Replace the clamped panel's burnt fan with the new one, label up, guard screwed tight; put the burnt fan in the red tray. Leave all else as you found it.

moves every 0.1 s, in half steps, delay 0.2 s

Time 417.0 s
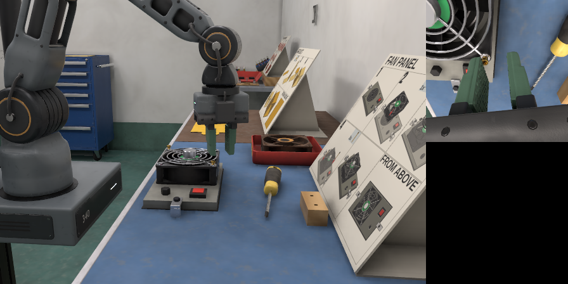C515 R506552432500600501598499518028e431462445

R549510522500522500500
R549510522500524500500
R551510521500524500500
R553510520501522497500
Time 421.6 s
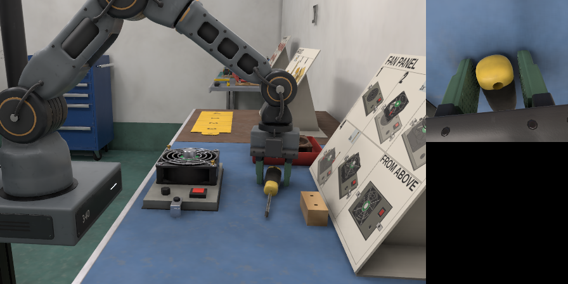C515 R533572444500600501598500480044e460479447

hold
R500500500500500500497
hold
R500500500500500500497
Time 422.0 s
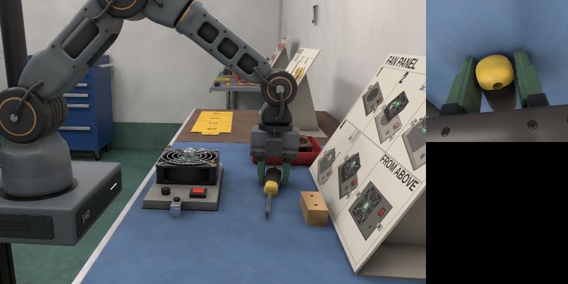C515 R533572444500600501598500480038e460479447

hold
hold
R500500500500500500497
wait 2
R500488500504500499500
R500474500508500499500
R503468503510504498500
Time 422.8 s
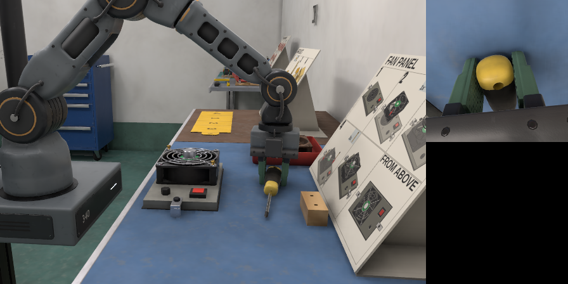C515 R533572444500600501598500480033e460479447

R509468507512508498500
R516466509512514498500
R522464507514520497500
R524464508513524495500
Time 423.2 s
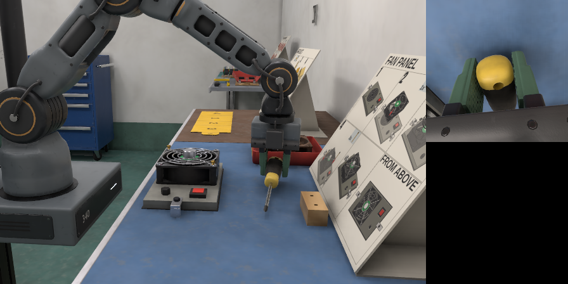C515 R534566445502600508597500477033e458477446

R524464506515524494500
R523464504514526492500
R524466501514528492500
R521468498514528492500
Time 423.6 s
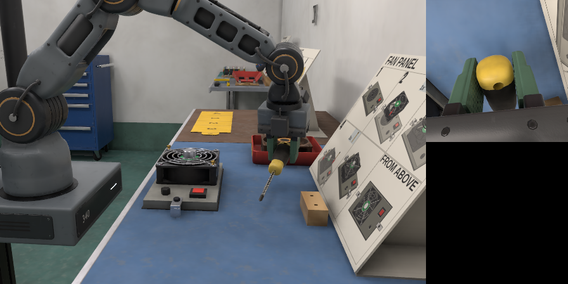C515 R538558447507598518592500462033e457476445

R520468497515530490500
R519468495514530491500
R519468493514532491500
R518472491513532489500
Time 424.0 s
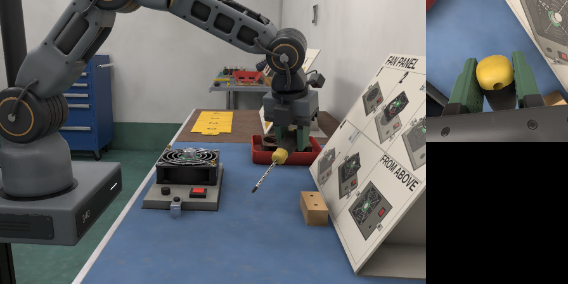C515 R543551447518595526582500442033e455475444

R514474491510532488500
R512476491508532488500
R509478490508532488500
R504478488508532488500
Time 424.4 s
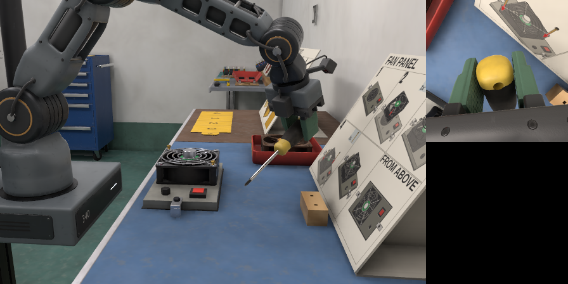C515 R547545445532590528566500425033e451472443

R501480487506532489500
R498482488505530490500
R496486489503530492500
R494488490503530492500
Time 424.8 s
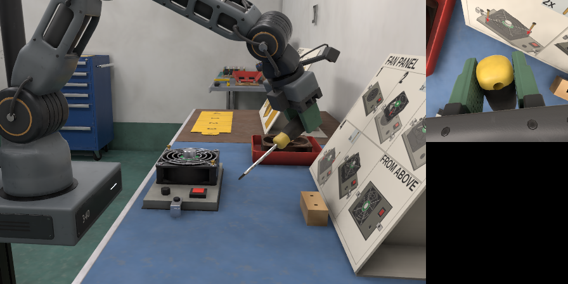C515 R548540442546585524546500411033e446469443

R491492488502528493500
R489494489502526493500
R490498491502526493500
R491500493500524496500
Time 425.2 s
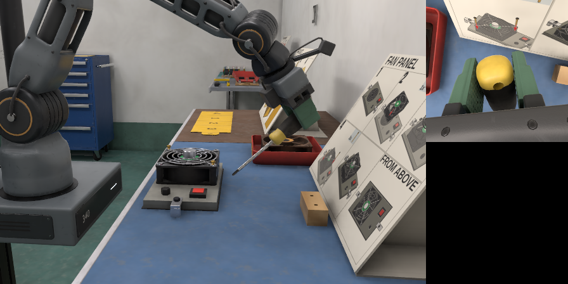C515 R547538440556582515525500403033e441466444

R491502493499522498500
R491506493499520498500
R492510495499518498500
R492510497499516498500
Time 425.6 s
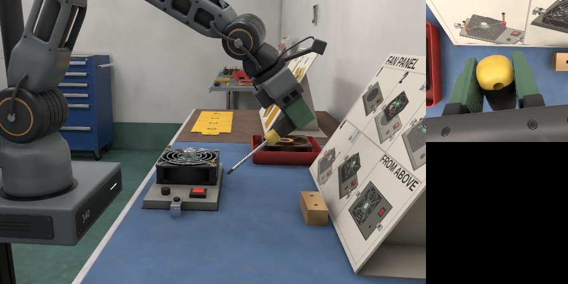C515 R545538438561579505507500400033e437464446

R492510497500512500500
R497506497500506500500
R499502498500502500500
hold
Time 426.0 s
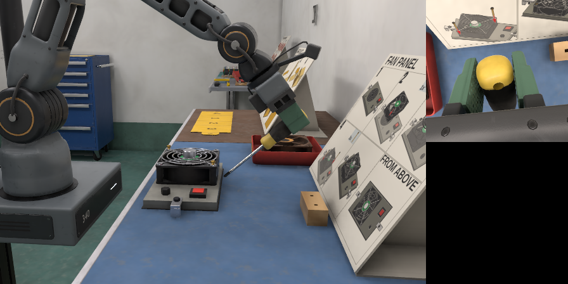C515 R543540437562578497496500400033e436464447

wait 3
R498500501
R498502501
R496504501
R496506501
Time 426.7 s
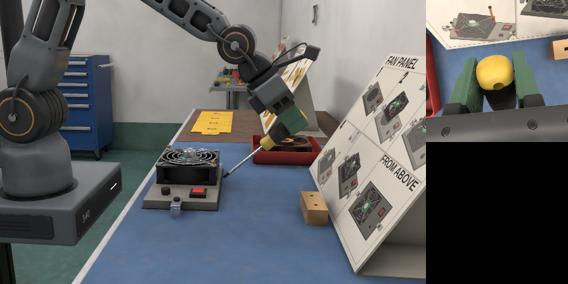C515 R543540437562578497495500400033e436464447

R498504501
R497504499
R496504500
R496504500
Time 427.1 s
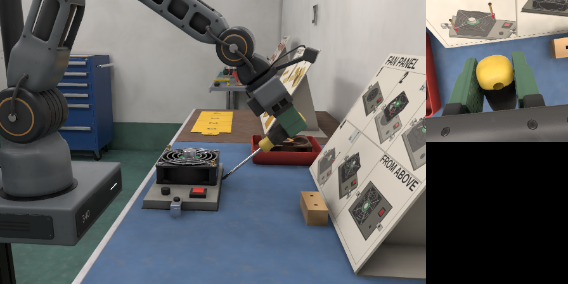C515 R542542437562578497495500400033e436464447

R496504500
R496504500
R496502500
R496502500
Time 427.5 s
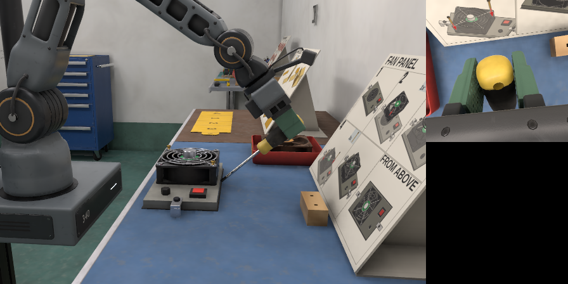C515 R541543437562578497495500400033e436464447

R496500500
hold
hold
hold
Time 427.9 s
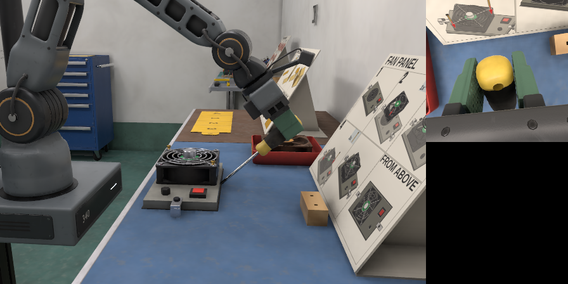C515 R541543437562578497495500400033e436463447

R494494500500500504500
R487490501501500508500
R485488499502500510500
R485490499502500510500
R485488501499500509500
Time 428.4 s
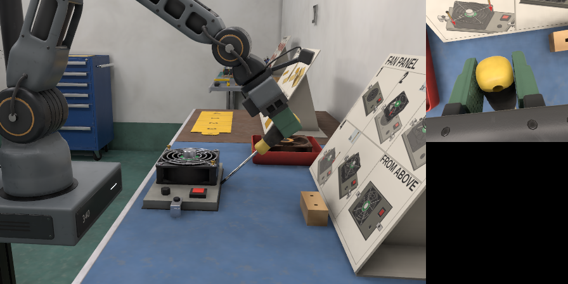C515 R539542437560580497495500400033e435463447

R485490501499500509500
R485492501501500508500
R485492501501500508500
R485492499500500511500
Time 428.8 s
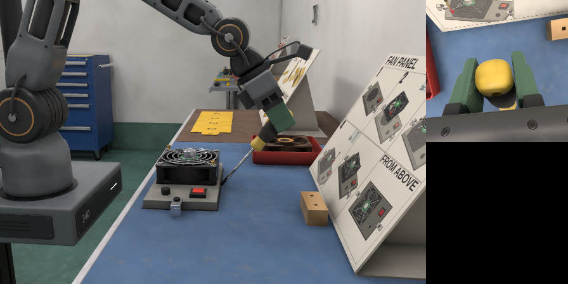C515 R536540437554584497495500400033e433462447

R485492499500500511500
R485492499501500508500
R484490502501500508500
R484492502502500510500
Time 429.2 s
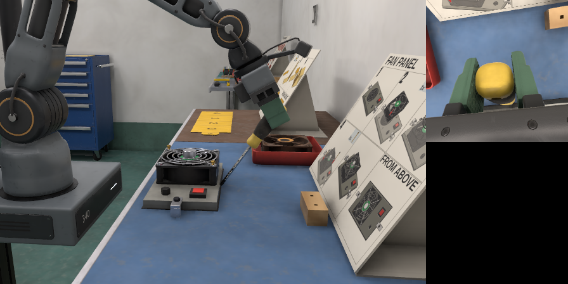C515 R533538437549587497495500400032e431462447

R486492503502500510500
R485492501501502508497
R484490502501502508500
R483492500501500508500
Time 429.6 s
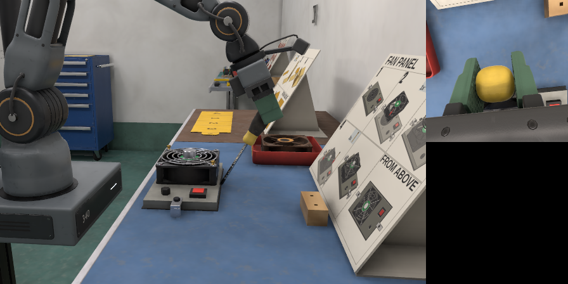C515 R530536437543590498495500400032e430461447

R483494500500500511500
R483494500500500511500
R483494500500500511500
R483494500501500508500
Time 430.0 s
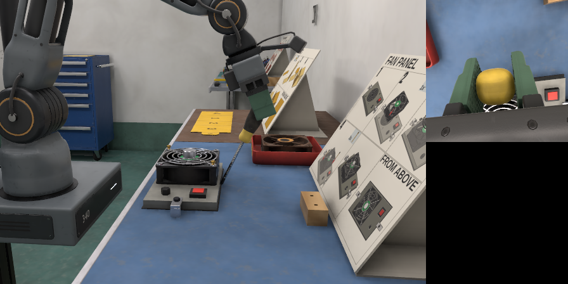C515 R526534438537593498494500400032e428461447

R483494500501500508500
R481496501500500511500
R481496501500500511500
R481496501502498510500
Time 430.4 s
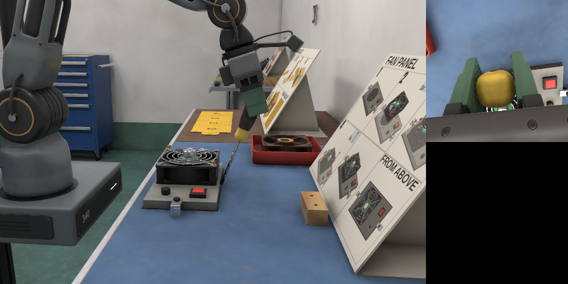C515 R523533438531595498494500400032e427460448

R481496501501498508500
R484496502499500509500
R484498502500500511500
R484498502500500511500
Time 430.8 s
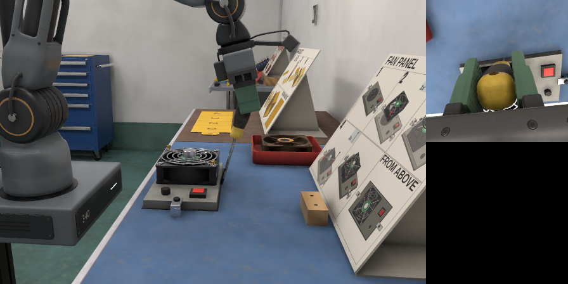C515 R519532438525597499495501400032e426460448

R482498503502500510500
R482498503501500508500
R481498501502500510500
R479498502502500510500
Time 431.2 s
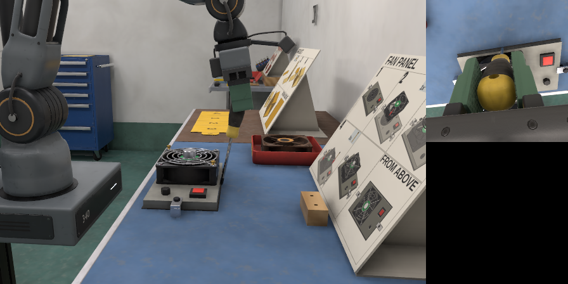C515 R515532439518598499495500400032e425460448

R483498500502500510500
R483498500500500511500
R483500500499500509500
R483500500499500509500
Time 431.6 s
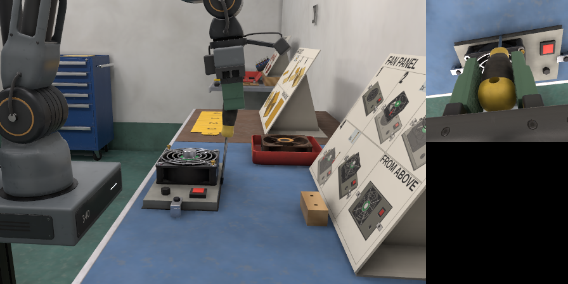C515 R511531439512599500495501400032e424460448

R483500500502500510500
R484500502502500510500
R484500502501500508500
R490500502500500506500
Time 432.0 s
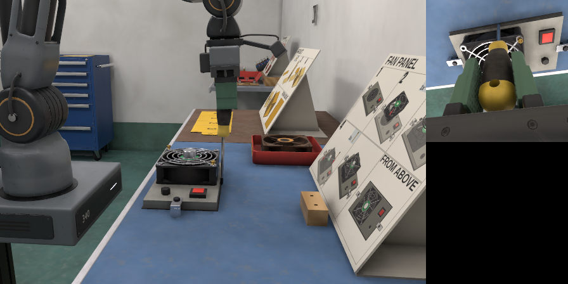C515 R508531439505600500495500400032e424460448

hold
hold
R498500501500500500490
R498500501500500500490
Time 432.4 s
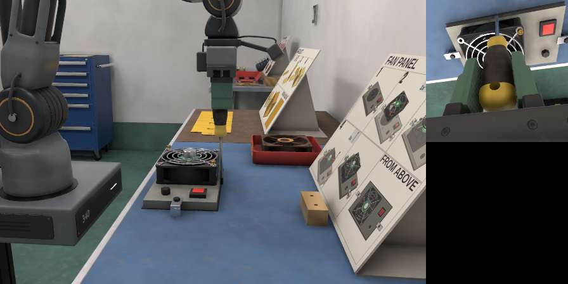C515 R505531439501600500495500400032e424460448

R500500500500500500490
hold
hold
hold
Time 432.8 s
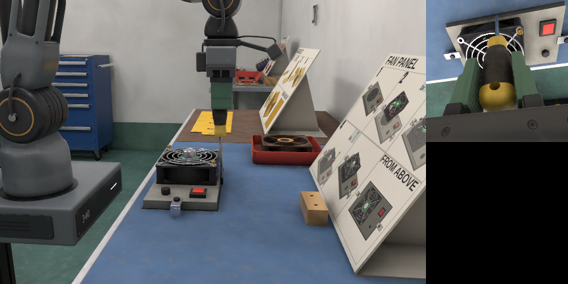C515 R505531439501600500495500400032e423460448

hold
R500490500
R503476501
R504462499
R503454497
R501452497
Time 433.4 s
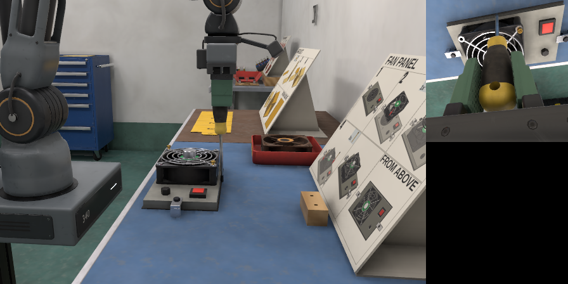C515 R505529439501600500495500400031e423460448

R499452498
R495456493
R490464485
R486476473
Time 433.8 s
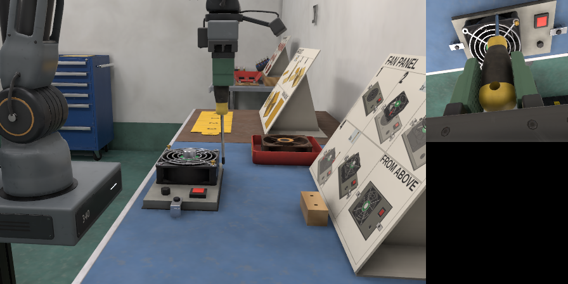C515 R506519439501600500495500400031e422459448

R481486469
R484496470
R486502475
R492504486
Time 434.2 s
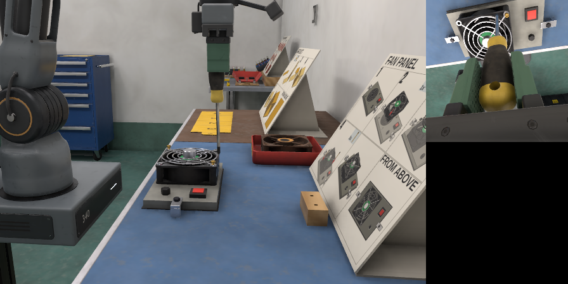C515 R503513434501600500495500400031e419459448

hold
hold
hold
hold
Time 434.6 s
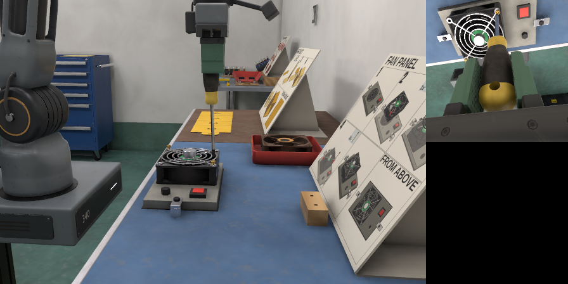C515 R501514430501600500495500400031e418459447

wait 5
R499498498
hold
hold
R500498500
hold
hold
hold
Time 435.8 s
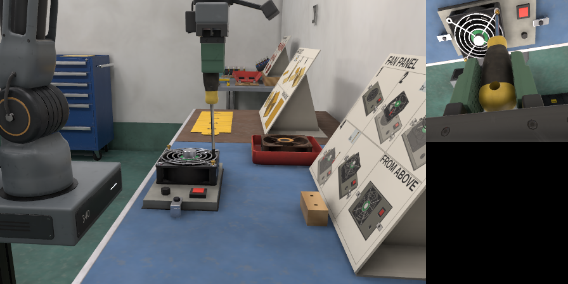C515 R501513430501600500495500400031e418459447

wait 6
R500502500
hold
R502504499
hold
R500504500
hold
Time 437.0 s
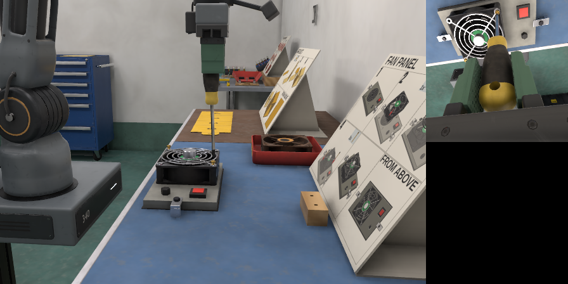C515 R501514430501600500495500400031e418459447

R500502500
R500502500
R500504500
hold
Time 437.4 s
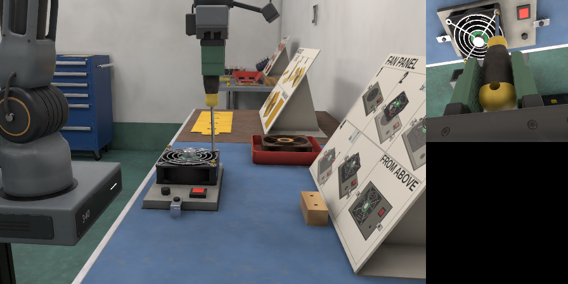C515 R501515430501600500495500400031e418459447

R500502500
R500504500
hold
R500504500
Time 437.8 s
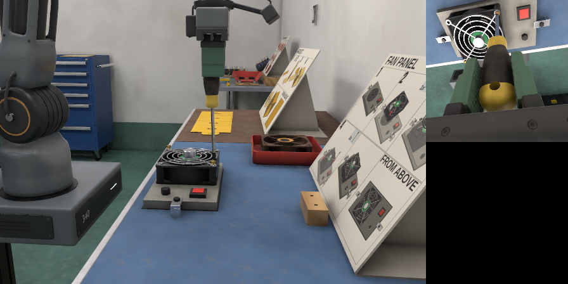C515 R501515430501600500495500400031e418459447

R500502500500500500500
hold
hold
R500502500
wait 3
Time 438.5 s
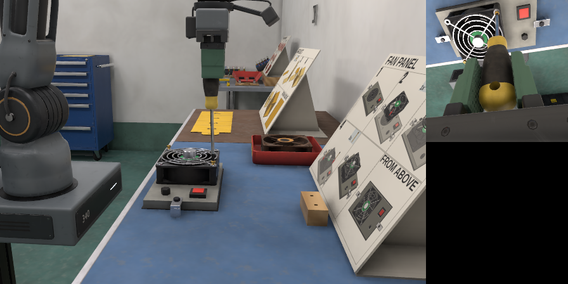C515 R501516430501600500495500400031e418459447

hold
hold
R500500500
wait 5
R500502500
hold
hold
R500504500
hold
hold
hold
hold
R500502500
hold
R500504500
R502504499
hold
hold
R503502501
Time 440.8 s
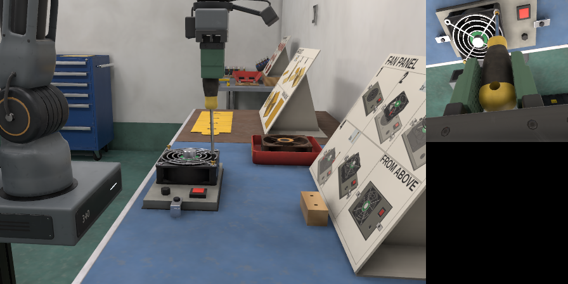C515 R501516430501600500495500400031e418459447

hold
R500504500
hold
hold
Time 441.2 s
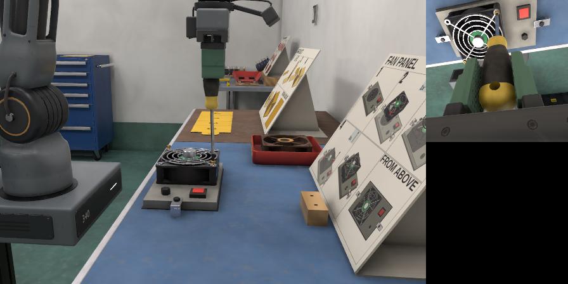C515 R501516430500600500495500400031e418459447

hold
R501502502
hold
R501504502
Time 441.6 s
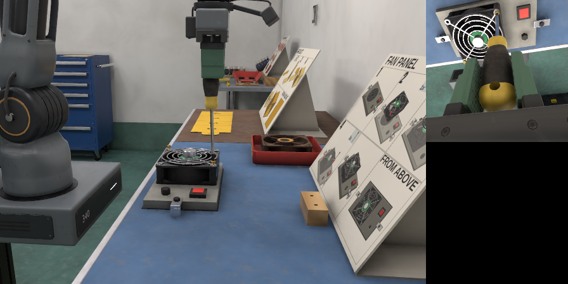C515 R501516430501600500495500400031e418459447

hold
hold
R500502500
hold
R501504497
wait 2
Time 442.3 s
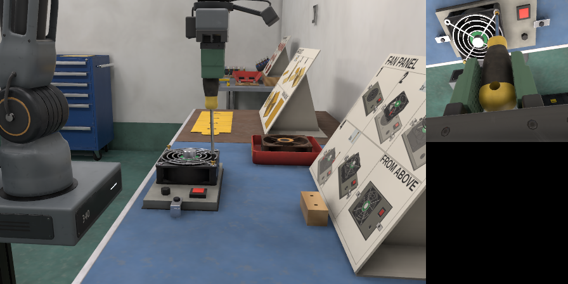C515 R501516430501600500495500400031e418459447

hold
R500502500
hold
hold
R500504500
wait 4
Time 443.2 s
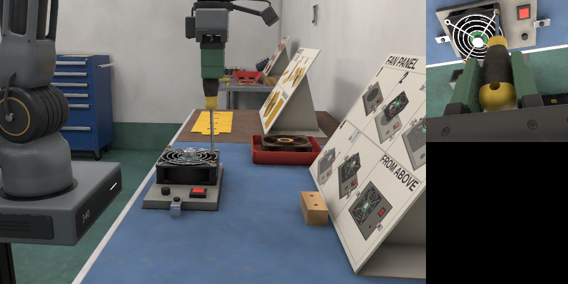C515 R501516430501600500495500400031e418459447

hold
hold
R500498500
hold
R500496500
R500494500
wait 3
R504498499501500502500
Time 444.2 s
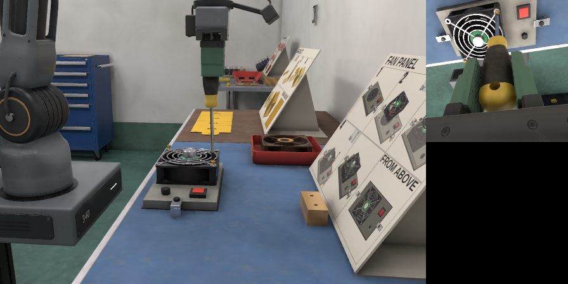C515 R501515430501600500495500400031e418459447

hold
R500500500500500500500
hold
hold
hold
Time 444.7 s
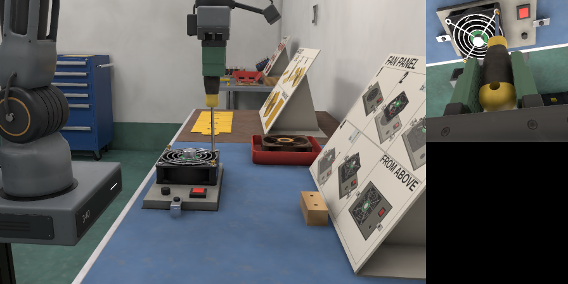C515 R501515430500600501495501400031e419459447

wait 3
R501500502
hold
hold
R502500499
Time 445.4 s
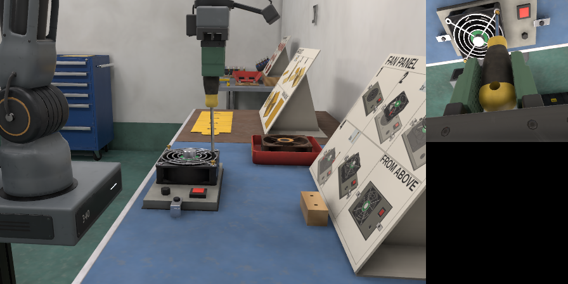C515 R501515430500600500495500400031e418459447

hold
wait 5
R498500501
hold
hold
